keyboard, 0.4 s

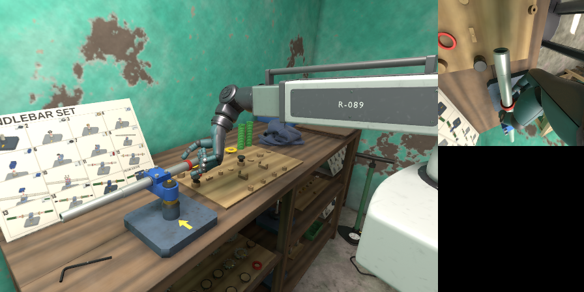R -76 316 669, -87 41 -26, 48 77 -42, 21, tips 17 18 122, 15 73 123, 7 34 80, -8 29 72, -18 30 64. Base. Camera 433, 1 36 93, 100 -2 0

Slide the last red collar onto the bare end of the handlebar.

> d4 r2 w1 z3 index 0 1 0 middle 0 1 5 ring 0 1 3 little 0 1 6
